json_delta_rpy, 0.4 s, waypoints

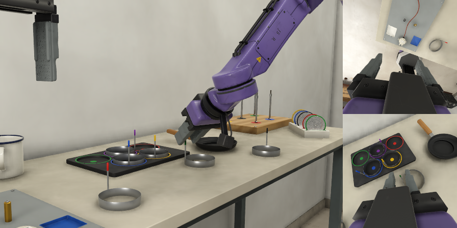R 565 -153 71, 72 -26 -64, -34 -94 0, 30. L 480 338 234, 0 0 -100, 12 -99 0, 94. Camera 55 592 250, 59 -79 -14, -80 -60 1

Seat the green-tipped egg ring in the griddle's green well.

{"right": {"position": {"x": 3.4, "y": -1.5, "z": -8.7}, "rotation": {"roll": 0.1, "pitch": -0.1, "yaw": 0.1}}, "left": {"position": {"x": -0.3, "y": -0.1, "z": 0.1}}}
